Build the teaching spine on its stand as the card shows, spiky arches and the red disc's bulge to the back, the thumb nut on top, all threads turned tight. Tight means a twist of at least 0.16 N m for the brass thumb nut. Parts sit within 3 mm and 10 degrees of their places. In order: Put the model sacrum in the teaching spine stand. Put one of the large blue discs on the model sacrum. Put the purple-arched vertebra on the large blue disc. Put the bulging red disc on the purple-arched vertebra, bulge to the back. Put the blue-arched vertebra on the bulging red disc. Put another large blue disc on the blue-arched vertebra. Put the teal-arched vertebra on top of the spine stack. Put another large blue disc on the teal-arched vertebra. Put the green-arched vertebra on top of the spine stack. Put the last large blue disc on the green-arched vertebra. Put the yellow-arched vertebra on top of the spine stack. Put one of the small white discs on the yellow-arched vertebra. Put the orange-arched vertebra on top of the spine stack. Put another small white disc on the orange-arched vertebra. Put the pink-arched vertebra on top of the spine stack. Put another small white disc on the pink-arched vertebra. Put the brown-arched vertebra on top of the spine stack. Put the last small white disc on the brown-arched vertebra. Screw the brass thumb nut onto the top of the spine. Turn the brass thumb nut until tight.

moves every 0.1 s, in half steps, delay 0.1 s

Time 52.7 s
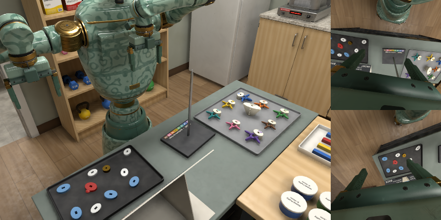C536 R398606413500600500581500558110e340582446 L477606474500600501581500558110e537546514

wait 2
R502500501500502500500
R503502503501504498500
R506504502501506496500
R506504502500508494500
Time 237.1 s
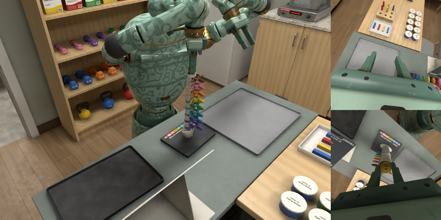C536 R522603459500600499521500598029e455579457 L583595493550573454432500426053e611569563

R496502503502606501500
R495502504502590501500
R495502504502552501500
R495502504503520499500
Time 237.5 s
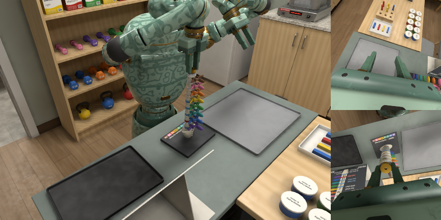C536 R522603459500600499580500561029e457582456 L583595493550573454432500426053e611569563

hold
hold
R496502503502498501511
hold
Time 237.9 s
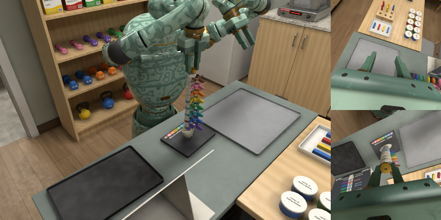C536 R522603459501600500582500557029e457583456 L583595493550573454432500426053e611569563

hold
hold
R499498502500488500500
R499498502500446500500
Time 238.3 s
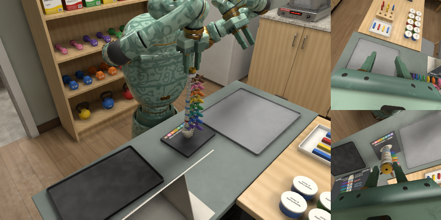C536 R521604459500600501581500558040e457583456 L583595493550573454432500426053e611569563

R499498502498404499500e488472509
R500498500498384499500
R499498502500380500500
R498498499500382500500
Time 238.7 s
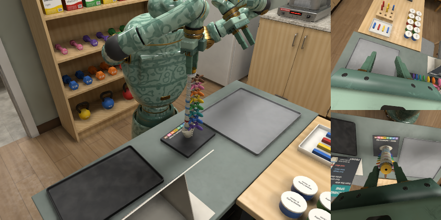C536 R521604459500600500526500597040e454578457 L583594493550573454432500426053e611569563

R498498499498382499500
R500498500498382499500
R499498502498380499500
R500498500500380500500
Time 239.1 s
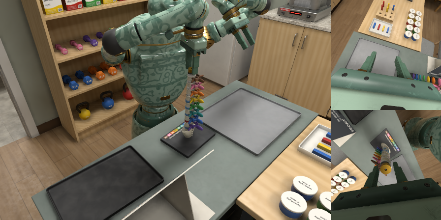C536 R521604458500600500443500582040e453574459 L583594493550573454432500426053e611569563

R500498500498380499500
R501498503498382499500
R501498503497382501500
R500498500497380501500
